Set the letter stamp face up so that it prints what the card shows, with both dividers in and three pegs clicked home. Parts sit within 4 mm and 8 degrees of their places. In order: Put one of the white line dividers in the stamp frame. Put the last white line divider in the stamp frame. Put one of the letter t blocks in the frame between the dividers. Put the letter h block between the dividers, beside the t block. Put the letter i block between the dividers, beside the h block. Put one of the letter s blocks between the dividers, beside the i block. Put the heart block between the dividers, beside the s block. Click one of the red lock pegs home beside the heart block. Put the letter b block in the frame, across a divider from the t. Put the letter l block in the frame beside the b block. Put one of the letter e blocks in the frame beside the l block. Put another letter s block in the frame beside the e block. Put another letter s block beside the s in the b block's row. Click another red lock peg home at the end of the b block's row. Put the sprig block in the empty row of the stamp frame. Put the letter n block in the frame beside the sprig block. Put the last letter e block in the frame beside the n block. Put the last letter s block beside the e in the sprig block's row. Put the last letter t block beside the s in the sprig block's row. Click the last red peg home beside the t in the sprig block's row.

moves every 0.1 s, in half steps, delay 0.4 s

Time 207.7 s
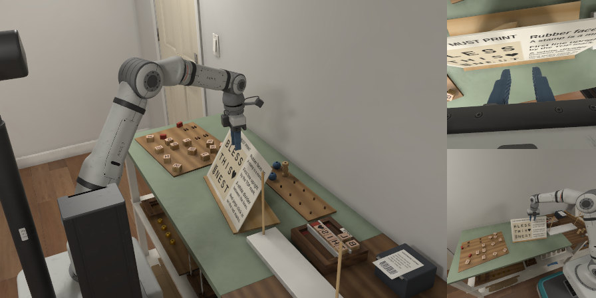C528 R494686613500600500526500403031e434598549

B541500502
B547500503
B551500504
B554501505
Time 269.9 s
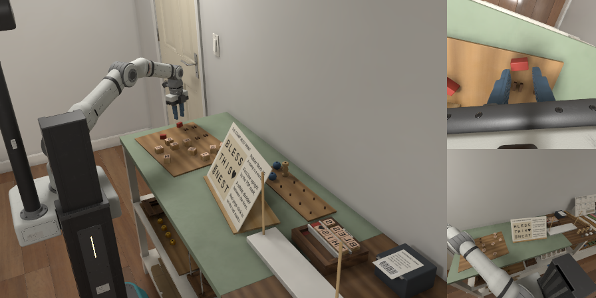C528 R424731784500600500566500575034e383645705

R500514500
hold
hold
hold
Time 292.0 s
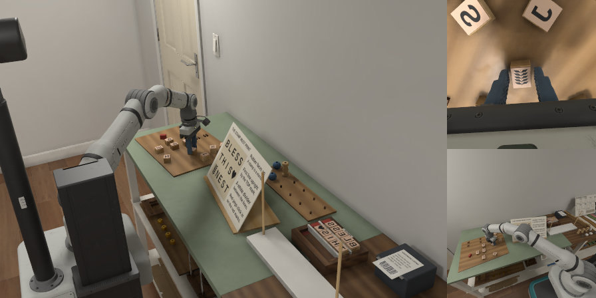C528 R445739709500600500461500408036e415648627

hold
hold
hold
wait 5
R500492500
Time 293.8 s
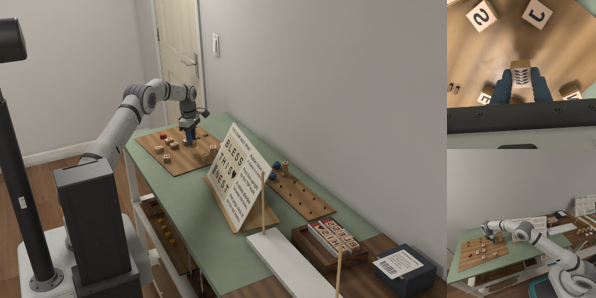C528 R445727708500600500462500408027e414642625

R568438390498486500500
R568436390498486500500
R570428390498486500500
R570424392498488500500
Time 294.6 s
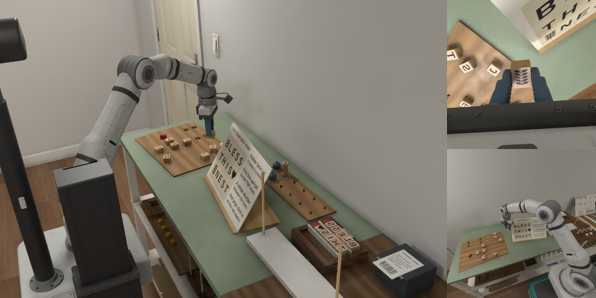C528 R470698668500600500478500403027e421610598

R579440394498488500500
R583448396498488500500
R587460397500486498500
R591472398500486498500
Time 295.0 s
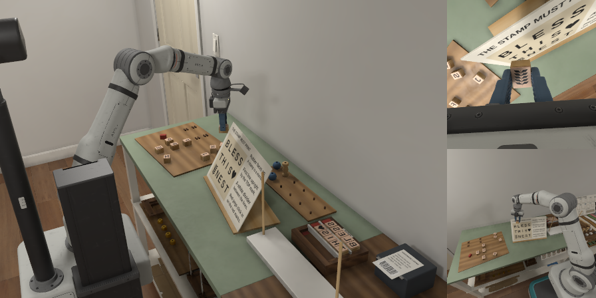C528 R485683646500600500487500401027e423600583

R591484398498488500500
R592496400498488500500
R592510400498486500500
R589522399500486498500
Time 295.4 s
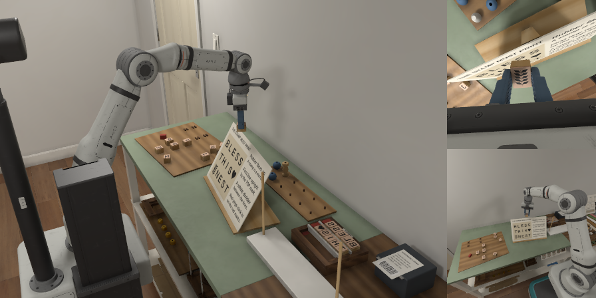C528 R502673625500600500497500400027e427598573

R585536395500488498500
R579546394500488500500
R570554394500486500500
R564562391500486500500
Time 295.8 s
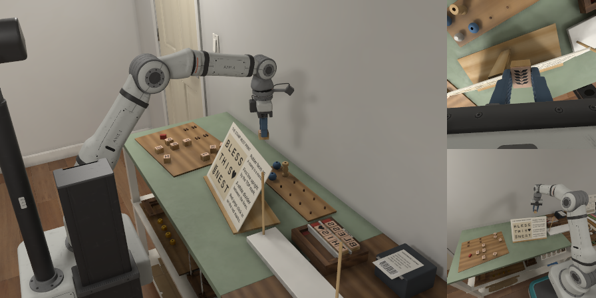C528 R520673605499600500506500400027e436601566

R557570388498486498500
R551574387498488498500
R547576386500488498500
R542574385500486500500
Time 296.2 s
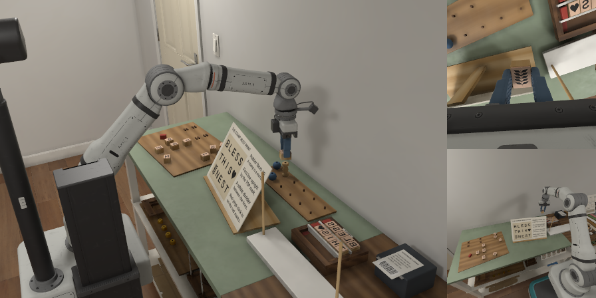C528 R534681586499600500514501401027e447607558

R540572385500486500500
R540570385498486500500
R540570385498488498500
R542572385500488498500
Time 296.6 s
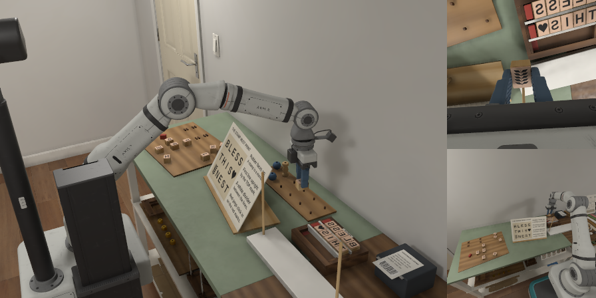C528 R546698560500600500524500403027e456614549

R539568400500488498500
R531558423500490500500
R518546454
R507536481
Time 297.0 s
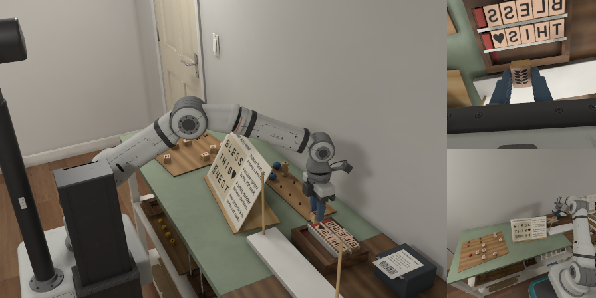C528 R554712537500600500533500406027e465624539

R501524496
hold
hold
R500500500
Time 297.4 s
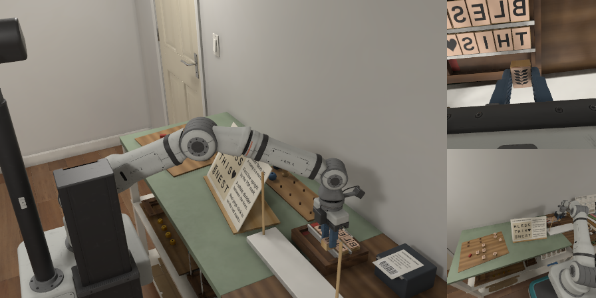C528 R560724523499600500538501408027e471636530

hold
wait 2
R500502500
R500506502
R500510502500498500500
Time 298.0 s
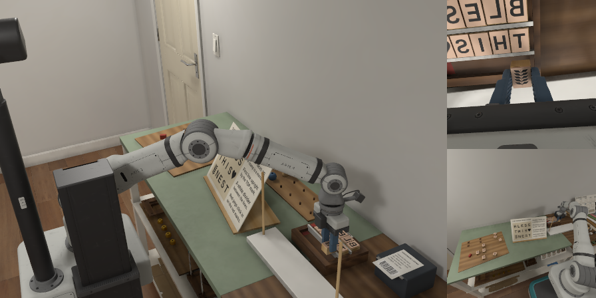C528 R560726523500600500538500408027e472638530

R500512502
R500512502
R502512502
R502510502
R502510502
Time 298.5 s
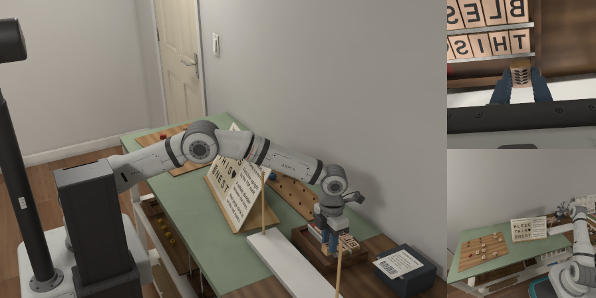C528 R560727523500600500539500408027e472639530

R502510502
R500510500
R500512500
R498512500
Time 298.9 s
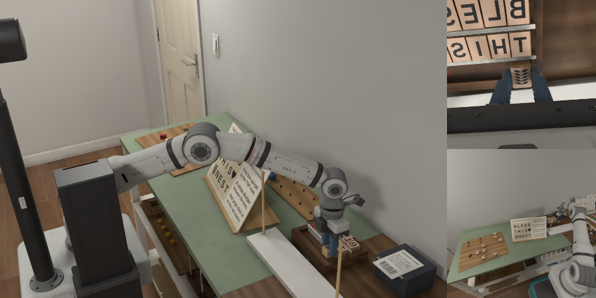C528 R560730523500600500539500408027e473640530

R498512500
R500508500
hold
R500500500
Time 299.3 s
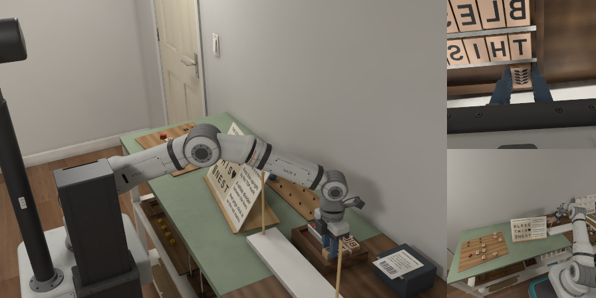C528 R560732523500600500539500408027e473641530

hold
hold
R500500500500500500510
R500500500500500500504
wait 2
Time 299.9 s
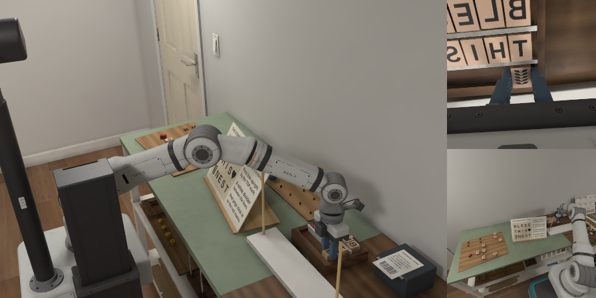C528 R560734523500600500539500408027e474642530

R500492500
R500472500
R492450501
R466442502500496500500
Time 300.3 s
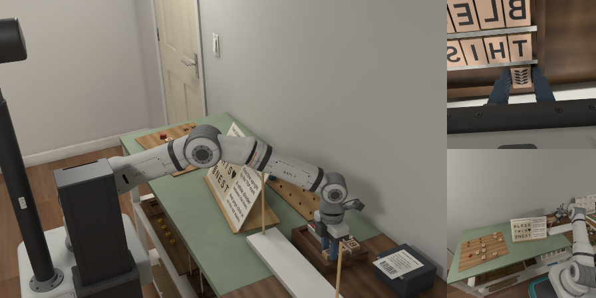C528 R560734523500600500539500408031e474642530

R434448504500490500500
R399458506500484500500
R375468508500480500500
R364482514500480500500
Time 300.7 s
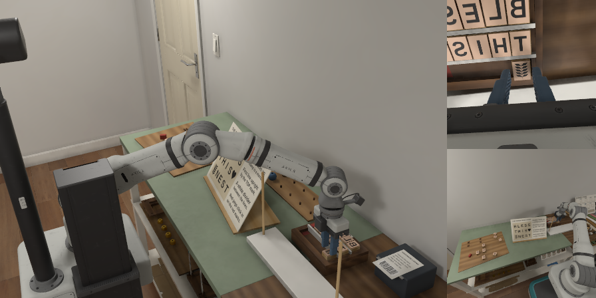C528 R559727523500600500539500408031e472639530

R365492520500480502500
R371498529500478502500
R377498538500478502500
R381498552500478502500
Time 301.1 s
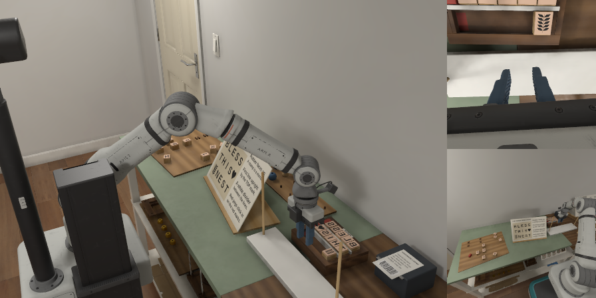C528 R538720525501600500549500413031e460618531

R389496563500480502500
R398498575500480502500
R404498586500480500500
R412500599500478500500
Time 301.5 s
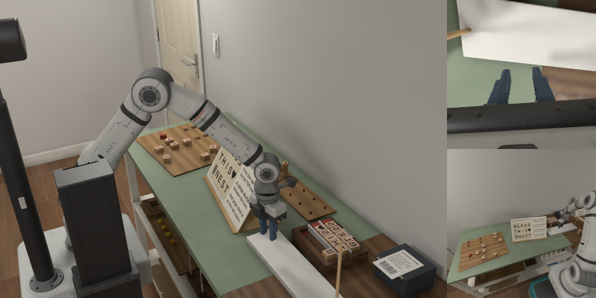C528 R516719530501600500560500420031e443601534

R420500608500478502500
R426500617500480502500
R431500624500480502500
R434500630500478502500
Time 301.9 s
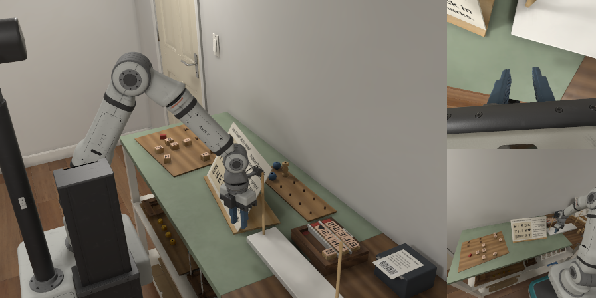C528 R492719547501600500572499431031e430592541

R436500631502478502500
R439500633502480502500
R439500633502480500500
R439500635500480500500
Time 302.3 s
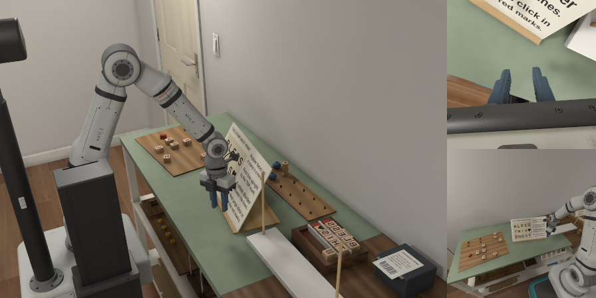C528 R477719570500600499581499442031e421589550

R439500635502478502500
R439500635502478502500
R439500635502480502500
R439500635500480502500
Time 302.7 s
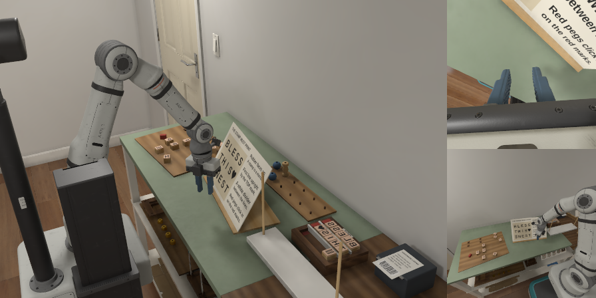C528 R464719596501600499589499455031e416589561

R439500637502480502500
R439502637502478500500
R439504637502478500500
R439504637500480500500
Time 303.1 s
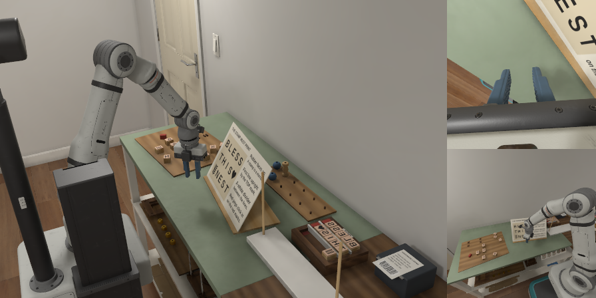C528 R452719623500600499595500468031e412591573

R439502637500480502500
R439500637502480502500
R437504635502480502500
R436512631502480500500
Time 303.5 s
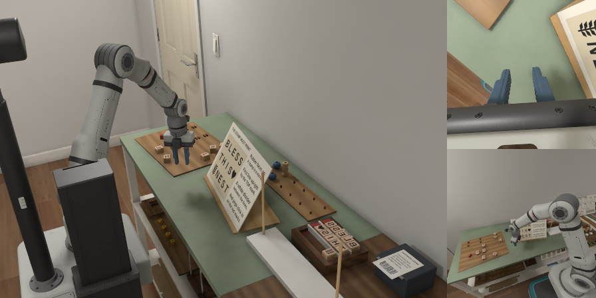C528 R439719649501600499598499483031e408596587

R438522621500480500500
R452530596500484500500
R469536565502490502500
R486536533
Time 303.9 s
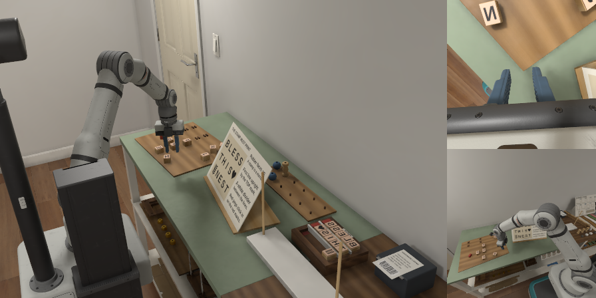C528 R427720676500600499600500497031e404606602

R496528511502498500500
R500514502
R500504500
hold
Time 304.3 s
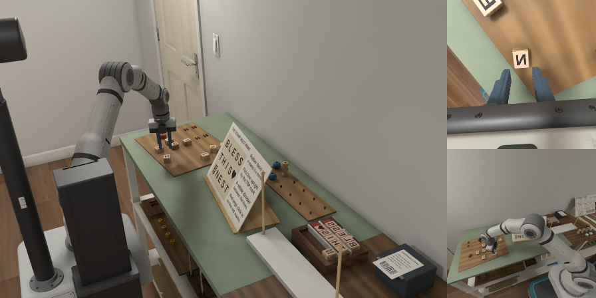C528 R418725692500600499600500506031e400618615

hold
R502514500500500500505
R504530499
R504540499
R502536500500502502500
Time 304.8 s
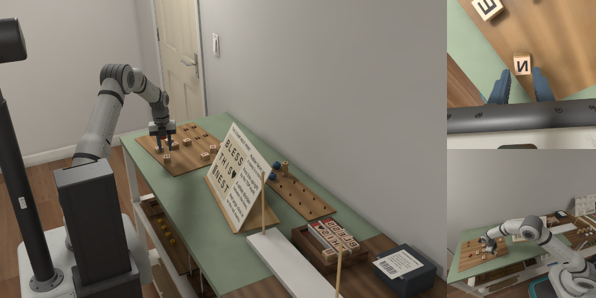C528 R418729694500600500600500507031e400621617

R500532498
R500524500
R500516500
hold
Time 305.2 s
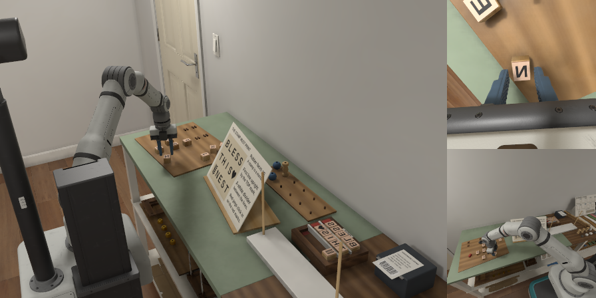C528 R418735694500600500600500507036e401623619

hold
hold
hold
R500500500500500500464
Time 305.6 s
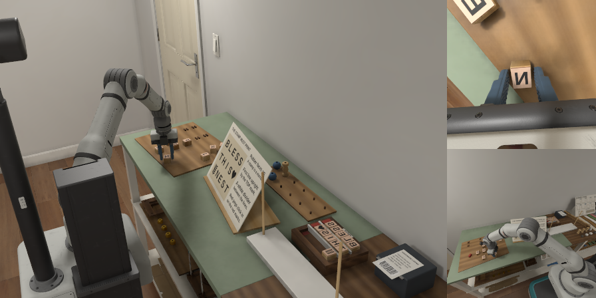C528 R418739694499600500600501506036e401626620

hold
hold
hold
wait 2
R500492500
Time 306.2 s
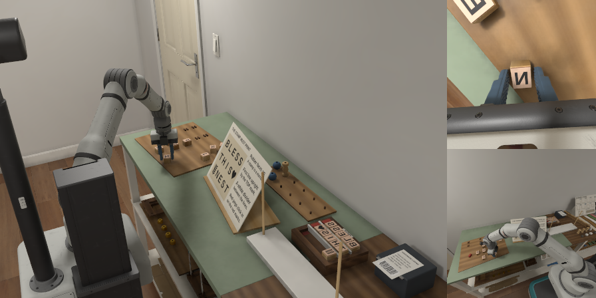C528 R418739694499600500600501506032e401626620

R500478500
R500462500
R500448500
R510438490500502500500
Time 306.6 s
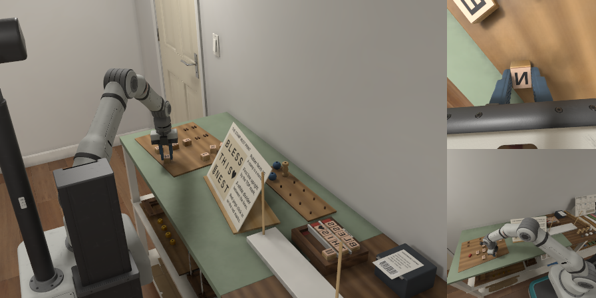C528 R418739694499600500600501506027e401626620

R530428472500506500500
R554426450500510500500
R577426429500516500500
R593434416498520500500
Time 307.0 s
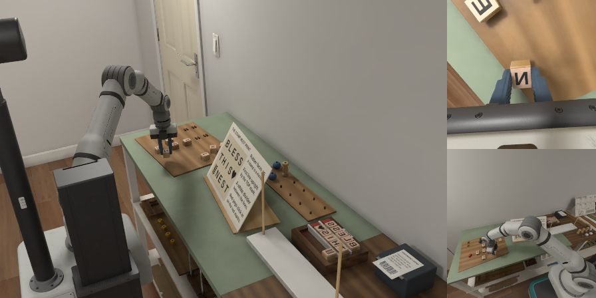C528 R418731694499600500600501506027e401622618

R598444413498522500500
R600450413498520498500
R600448413500520498500
R600440413500522498500
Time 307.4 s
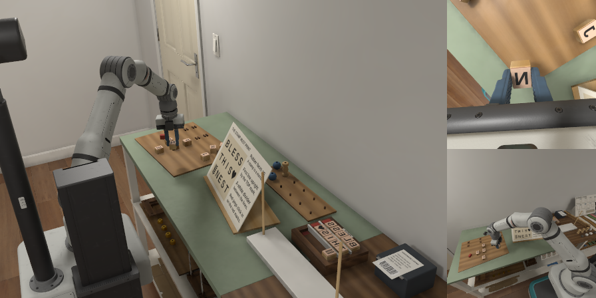C528 R430716683499600501600501498027e404612608

R600436413498522500500
R598432413498520500500
R600430413498520500500
R600428413500520498500
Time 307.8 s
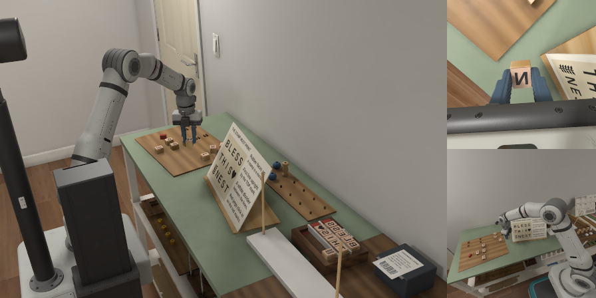C528 R450705665500600501599500483027e411603595

R600430413500522498500
R598434413498522500500
R598438413498522500500
R601446415500520498500
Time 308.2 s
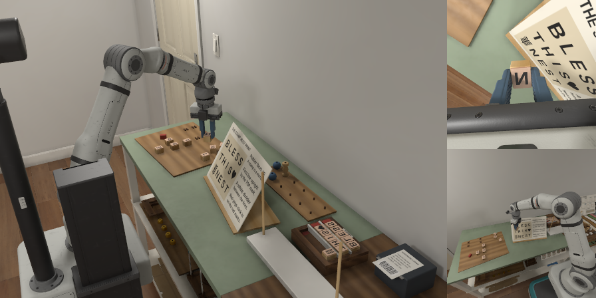C528 R470692647499600500595501469027e416597583

R601456415500520498500
R601466415498520500500
R602478415498520500500
R600492413500522498500
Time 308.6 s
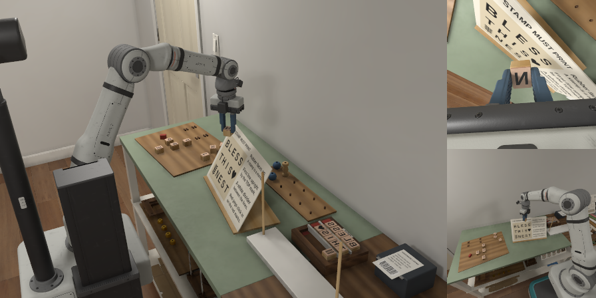C528 R490679630499600500589501455027e421595573

R596506412500522498500
R590520411500520500500
R585534409500520500500
R577548407500520498500
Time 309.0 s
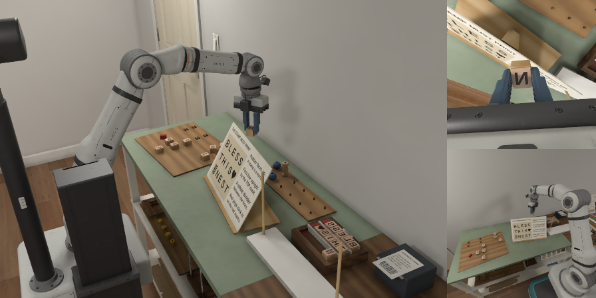C528 R511672613499600500582501443027e430598568

R568558404500522498500
R560568402498520498500
R553576401498520500500
R545582398500520500500
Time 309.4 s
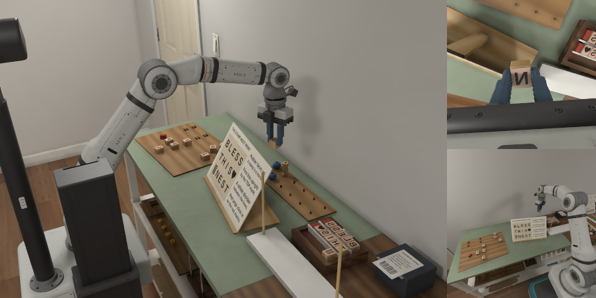C528 R529677594499600500573501431027e442604562

R542582397500522498500
R538580396500522498500
R538576396500520498500
R536576396500520500500
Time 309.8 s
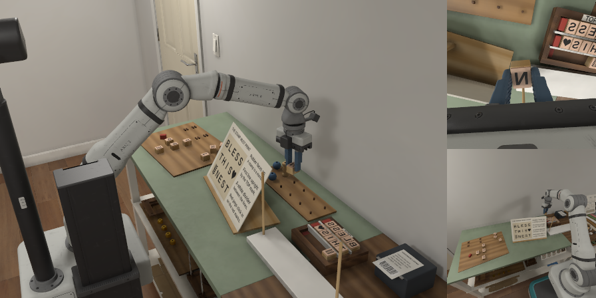C528 R541691574499600500562500422027e452611555

R536578396500520500500
R532574409498518500500
R526564430498514498500
R517550458500508498500
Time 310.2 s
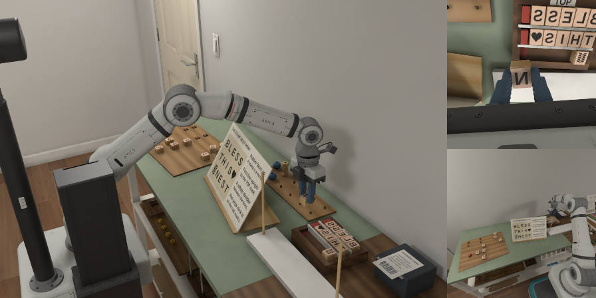C528 R548707553500600500550500413027e460618546

R507538481500504498500
R501524496
hold
hold
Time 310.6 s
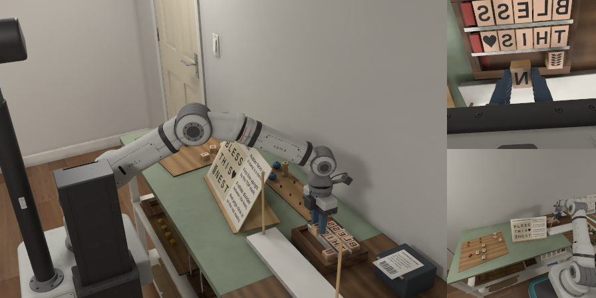C528 R554722536499600500539500408027e467629538

hold
hold
R500500500
R500504500
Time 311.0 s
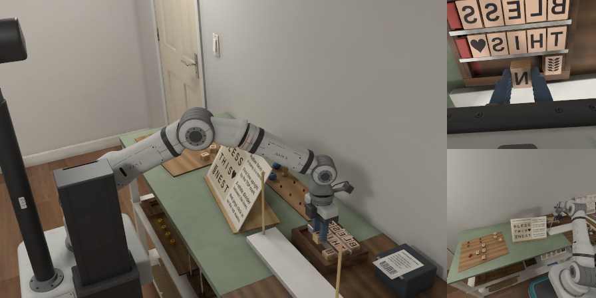C528 R555726535500600500539500408027e469632536

R498510500
R498512500
R498512500
R500512500
R500512502
R502510502
